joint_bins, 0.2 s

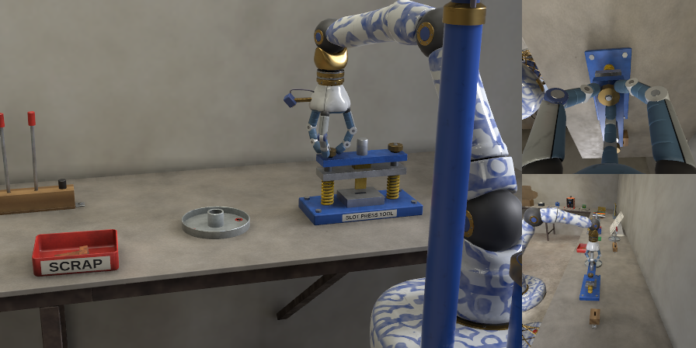R joints -5 25 13 80 -6 76 53, 538 122 155, -1 0 -100, 82 -57 0, 30, tips 0 -23 145, 22 5 144, -19 15 145. Torso joints 399. Base. Camera -1044 708 657, 92 -25 -32, -26 -97 0

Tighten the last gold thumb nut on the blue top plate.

129 124 129 124 128 135 122 55 128 128 128 128 128 128 127 129 128 128 128 128 128
